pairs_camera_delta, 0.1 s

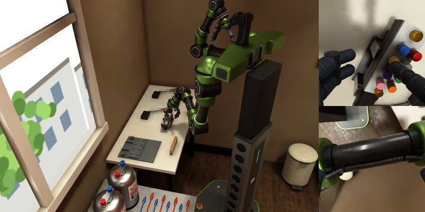R 412 -419 1788, 5 82 58, -71 -38 60, 126, tips 0 -75 146, 12 74 147, -12 74 147. L 95 77 2132, -7 81 58, -99 -1 -12, 45, tips 0 32 143, 12 -30 146, -12 -30 147. Base. Camera 2261, -5 -82 -58

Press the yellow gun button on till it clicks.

R: position x=-3 y=-1 z=+3 rotation rx=+0.0 ry=+0.1 rz=-0.1 | L: position x=-2 y=-3 z=-4 rotation rx=-0.6 ry=+1.5 rz=-1.8 grip=-1 thumb thumb_x=+0 thumb_y=-1 thumb_z=+3 index index_x=+0 index_y=+0 index_z=+0 middle middle_x=+0 middle_y=+0 middle_z=+0 | base forward=+0 left=+0 turn_left=+0.0
